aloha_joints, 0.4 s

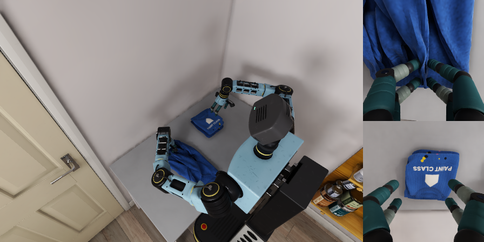R joints 65 69 -66 107 78 -87 -54, 478 -325 180, 11 1 -99, 0 100 1, 80, tips 18 -48 131, 19 48 131, -19 47 131, -19 -48 131. L joints 57 17 -69 65 61 -82 -46, 537 76 34, 0 -9 -100, -1 100 -9, 8, tips 18 13 130, 19 -11 129, -19 -11 130, -19 11 130. Torso joints 746. Base. Camera -25 480 1146, 48 -44 -76, -69 -72 -2
[0.997, 0.291, -1.213, 1.135, 1.072, -1.424, -0.805, 0.07, 0.018, 0.013, 0.130, 0.019, -0.011, 0.129, -0.019, -0.011, 0.130, -0.019, 0.011, 0.130, 1.128, 1.196, -1.155, 1.863, 1.356, -1.520, -0.940, 0.72, 0.018, -0.048, 0.131, 0.019, 0.048, 0.131, -0.019, 0.047, 0.131, -0.019, -0.048, 0.131, 0.746, 0.000, 0.000, 0.000]

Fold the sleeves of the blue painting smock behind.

[1.007, 0.285, -1.219, 1.133, 1.066, -1.444, -0.797, 0.28, 0.018, 0.025, 0.131, 0.019, -0.024, 0.131, -0.019, -0.024, 0.131, -0.019, 0.024, 0.131, 1.128, 1.196, -1.155, 1.863, 1.356, -1.520, -0.940, 0.72, 0.018, -0.048, 0.131, 0.019, 0.049, 0.131, -0.019, 0.048, 0.131, -0.019, -0.048, 0.131, 0.746, 0.000, 0.000, 0.000]
